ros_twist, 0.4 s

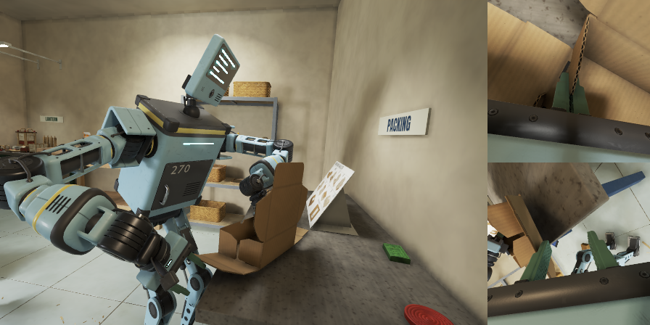R 486 -318 46, 9 71 -70, -7 -70 -71, 55. L 521 63 30, 54 13 -83, 29 -96 4, 2. Base. Camera 872 -676 391, -57 81 -12, 81 58 5

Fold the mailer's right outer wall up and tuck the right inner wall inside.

right_twist: {linear: {x: -0.001, y: 0.008, z: 0.007}, angular: {x: 0.00, y: 0.00, z: 0.00}}
right_gripper: {position: 0.055}
left_twist: {linear: {x: -0.001, y: 0.000, z: -0.001}, angular: {x: 0.03, y: 0.00, z: 0.00}}
left_gripper: {position: 0.000}
cmd_vel: {linear: {x: 0.000, y: 0.000}, angular: {z: 0.000}}
